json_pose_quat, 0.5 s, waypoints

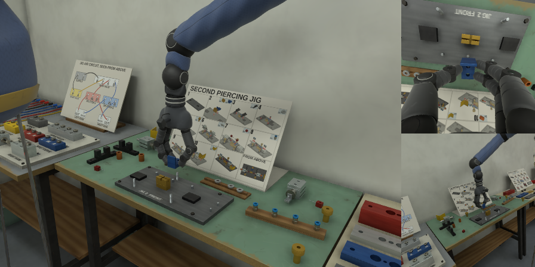R 592 -275 86, 0 0 -100, 30 96 0, 24, tips 0 -24 176, 15 23 177, -15 23 177. Base. Camera -317 -604 521, 91 25 -34, 27 -96 2
{"arm": {"position": [0.592, -0.275, 0.086], "rotation": [0.001, 0.150, 0.989, -0.002], "gripper": 0.024, "thumb": [0.000, -0.024, 0.176], "index": [0.015, 0.023, 0.177], "middle": [-0.015, 0.023, 0.177]}, "base": [0.000, 0.000, 0.000]}

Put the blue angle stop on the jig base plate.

{"arm": {"position": [0.582, -0.276, 0.068], "rotation": [0.001, 0.175, 0.984, -0.001], "gripper": 0.010, "thumb": [0.000, -0.006, 0.169], "index": [0.015, 0.009, 0.173], "middle": [-0.015, 0.010, 0.173]}}
